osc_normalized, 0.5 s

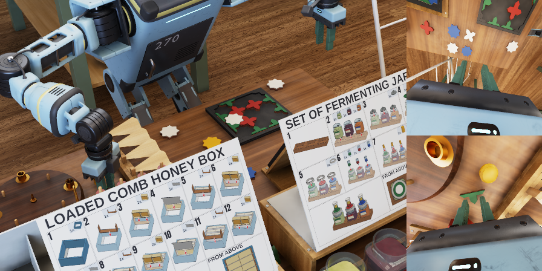R 457 -502 28, -1 -1 -100, -47 88 0, 26. L 563 193 240, 1 1 -100, -99 13 0, 34. Base. Camera 1609 -983 1132, -65 45 -62, 61 79 -6

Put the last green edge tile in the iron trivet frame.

[-0.001, -0.007, -0.054, 0.000, 0.000, 0.000, 0.76, 0.000, 0.000, 0.000, 0.000, 0.000, 0.000, 0.38, 0.000, 0.000, 0.000]
